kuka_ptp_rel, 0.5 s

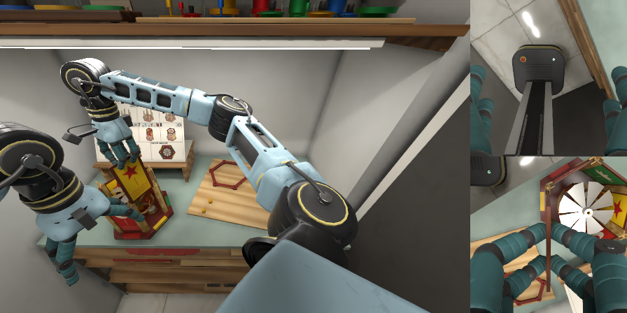R joints 97 40 -77 75 -86 105 -146, 552 -232 1141, 1 8 -100, 100 3 1, 0, tips 18 -7 130, 19 7 130, -19 6 130, -19 -7 130. L joints 100 2 -82 84 -81 99 -6, 403 -80 1114, 0 0 -100, 0 -100 0, 112, tips 19 66 131, 19 -66 131, -19 -66 131, -19 66 131. Torso joints 747. Base. Head -60 39. Camera 98 -76 1458, 39 -67 -63, -86 -50 0

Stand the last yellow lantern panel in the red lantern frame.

R: PTP_REL {A1 -5.02, A2 2.17, A3 -1.43, A4 3.62, A5 -2.00, A6 -5.39, A7 0.44}
R: GRIP(0.3)
